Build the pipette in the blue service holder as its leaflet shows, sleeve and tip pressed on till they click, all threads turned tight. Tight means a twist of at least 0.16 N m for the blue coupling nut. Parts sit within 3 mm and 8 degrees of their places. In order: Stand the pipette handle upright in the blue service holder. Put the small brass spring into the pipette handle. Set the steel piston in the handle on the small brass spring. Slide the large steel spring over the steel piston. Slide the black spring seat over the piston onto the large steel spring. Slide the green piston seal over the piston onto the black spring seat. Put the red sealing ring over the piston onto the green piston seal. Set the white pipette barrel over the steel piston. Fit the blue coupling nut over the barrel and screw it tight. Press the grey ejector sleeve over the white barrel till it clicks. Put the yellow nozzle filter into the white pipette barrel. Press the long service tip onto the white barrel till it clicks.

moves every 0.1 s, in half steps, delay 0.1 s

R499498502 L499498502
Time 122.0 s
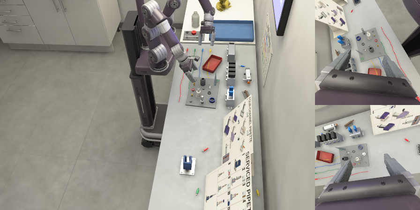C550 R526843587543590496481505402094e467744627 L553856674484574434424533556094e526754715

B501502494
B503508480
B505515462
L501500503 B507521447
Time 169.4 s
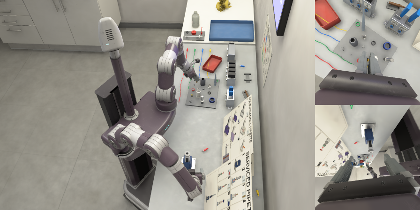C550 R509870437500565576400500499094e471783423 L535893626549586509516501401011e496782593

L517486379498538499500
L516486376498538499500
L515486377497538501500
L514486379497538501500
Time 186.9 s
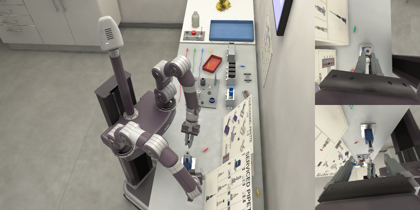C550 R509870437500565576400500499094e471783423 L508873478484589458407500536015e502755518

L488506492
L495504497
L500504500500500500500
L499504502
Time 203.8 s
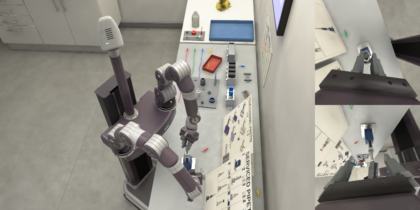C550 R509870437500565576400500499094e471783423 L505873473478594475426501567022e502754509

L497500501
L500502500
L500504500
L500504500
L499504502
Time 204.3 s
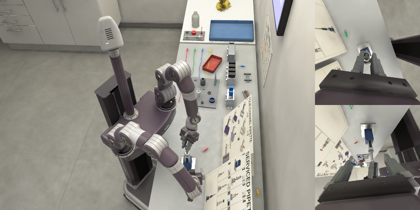C550 R509870437500565576400500499094e471783423 L505874473478594475426501567022e502755508

L499506502
L499508502
L499510502
L499516502
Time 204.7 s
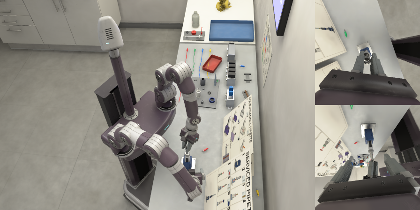C550 R509870437500565576400500499094e471783423 L505875473478594475426501567022e502756507

L499522502
L499528502
Re499502502 L499530502e515524481
L498526503
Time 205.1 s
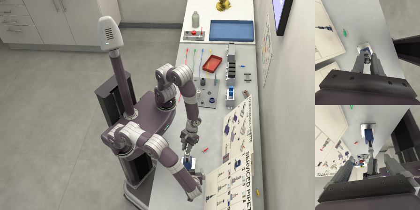C550 R509870437500565576400500499094e471783423 L505880473478594475426501567022e504760505

L498522503
L499518502
L497512501
L497506501
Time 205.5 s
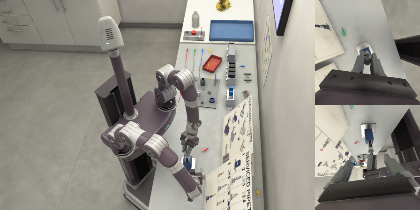C550 R509870437500565576400500499094e471783423 L505885473478594475426501567022e506764503

hold
hold
hold
hold
L499498502499500502510
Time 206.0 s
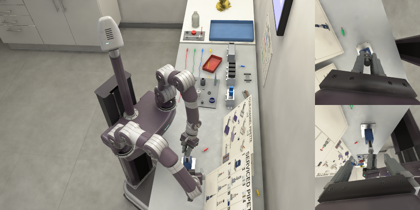C550 R509870437500565576400500499094e471783423 L505886473478594475426501567022e506765502

hold
hold
hold
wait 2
L518482524500500500507
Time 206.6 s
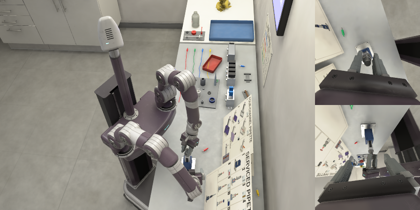C550 R509870437500565576400500499094e471783423 L505886473478594475426500567032e507765502

L538468547500498500500
L546472567500490500500
L542488574501480498500
L532504577501472498500
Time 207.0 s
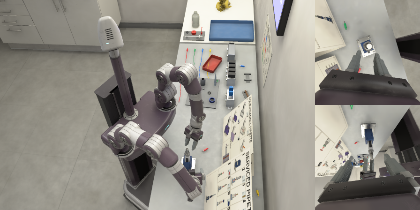C550 R509870437500565576400500499094e471783423 L512881482479594473423501564039e510761509

L527516578501466498500
L524522579503462499500
L524522579503460499500
L524520579503460499500
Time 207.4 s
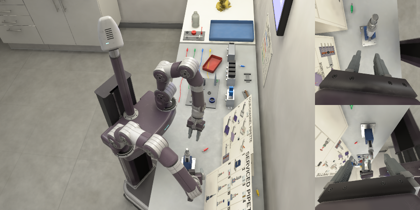C550 R509870437500565576400500499094e471783423 L518885498486594469410500543039e513762521

L526522580503460499500
L524522579503462499500
L524522579503462499500
L526522580503462499500
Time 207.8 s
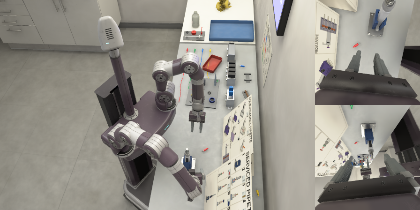C550 R509870437500565576400500499094e471783423 L524889514495594467401500517039e515766533

L526520580503462499500
L524520579503460499500
L525520582503460499500
L523520581503462499500
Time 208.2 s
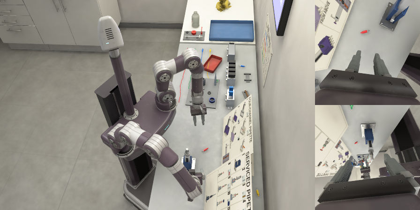C550 R509870437500565576400500499094e471783423 L529894531504594467401500489039e517770546

L525520582503462499500
L526520580502462501500
L526520583502460501500
Re499500502 L525520582503460499500e505520557
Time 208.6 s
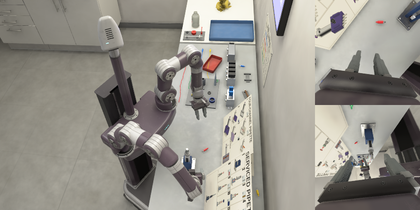C550 R509870437500565576400500500094e471783423 L535898547512594469407499463039e518774559

L525520582503460499500
L525520582503460499500
L525520582503462499500
L525520582502462501500
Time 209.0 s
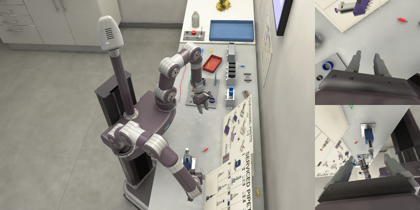C550 R509870437500565576400500499094e471783423 L540903564520595474421500438039e520779571

L523520583502460501500
L523520583503460499500
L525518584503460499500
L525518584502460501500
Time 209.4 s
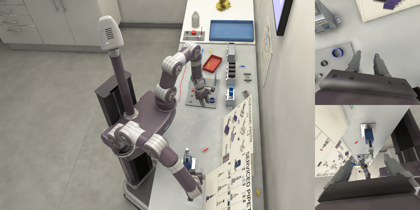C550 R509870437500565576400500499094e471783423 L545907581525595481441500419039e520784580

L523520583502460501500
L522520582502462501500
L523518583503462499500
L523518583503460499500
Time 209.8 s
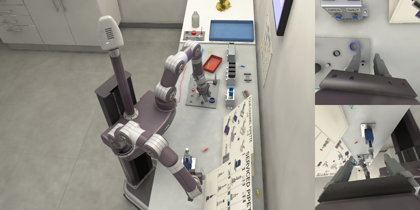C550 R509870437500565576400500500094e471783423 L550912598529595488465499406039e521789588

L523518583503460499500
L523518581502462501500
L521518577502464501500
L516516566500470500500
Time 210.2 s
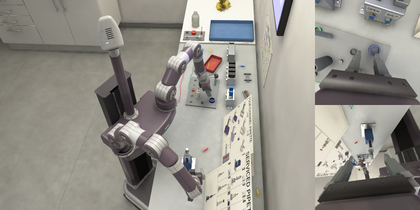C550 R509870437500565576400500500094e471783423 L555916614530595497492499400039e523795595

L514514555501476498500
L509514537503486499500
L506514523503494499500
L502510511
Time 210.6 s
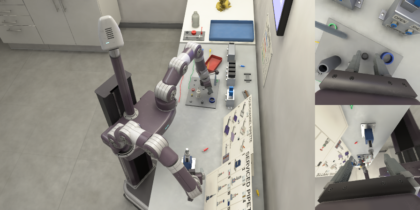C550 R509870437500565576400500499094e471783423 L558919624530595502506500400039e523800599

L499506504
L499504502
hold
L498500499
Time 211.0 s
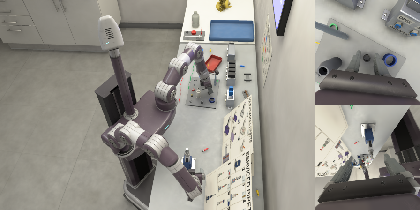C550 R509870437500565576400500499094e471783423 L559921625531595502506500400039e524803600

L498500499
hold
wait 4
L497498498
hold
